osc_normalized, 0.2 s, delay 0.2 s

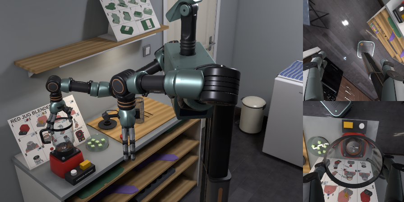R 664 -204 278, 0 1 -100, 63 78 1, 115, tips 0 -67 146, 12 66 146, -12 66 146. L 313 327 505, 0 0 -100, 0 -100 0, 126, tips 0 75 145, 12 -74 147, -12 -74 147. Base. Camera 305 1266 1158, -7 -88 -46, -100 9 -2

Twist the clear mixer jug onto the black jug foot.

[0.000, 0.002, -0.006, 0.005, -0.012, -0.466, -0.59, 0.000, 0.000, 0.000, 0.000, 0.000, 0.000, 0.000, 0.000, 0.000, 0.000, 0.000, 0.000, 0.000, 0.000, 0.000, -1.00, 0.000, 0.000, 0.000, 0.000, 0.000, 0.000, 0.000, 0.000, 0.000, 0.000, 0.000, 0.000]
